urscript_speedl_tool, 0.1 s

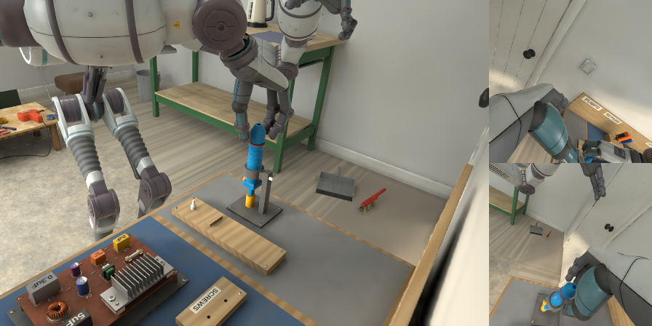R 51 288 634, 1 100 -2, 83 0 55, 40, tips 21 28 153, 33 88 155, 9 89 155. L 183 86 867, -42 40 -81, -90 -27 33, 119, tips 21 14 152, 30 -130 154, 6 -130 154. Camera 488, 4 50 86, 100 -8 0

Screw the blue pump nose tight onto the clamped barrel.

speedl(in_tool([0.004, -0.003, -0.003, 0.01, 0.05, -1.13]), a=5) # right
rq_move(168) # right
set_thumb([0.000, 0.000, 0.000]) # right
set_index([0.000, 0.000, 0.000]) # right
set_middle([0.000, 0.000, 0.000]) # right
speedl(in_tool([-0.001, 0.000, -0.001, 0.00, 0.00, 0.00]), a=5) # left
rq_move(0) # left
set_thumb([0.000, 0.000, 0.000]) # left
set_index([0.000, 0.000, 0.000]) # left
set_middle([0.000, 0.000, 0.000]) # left
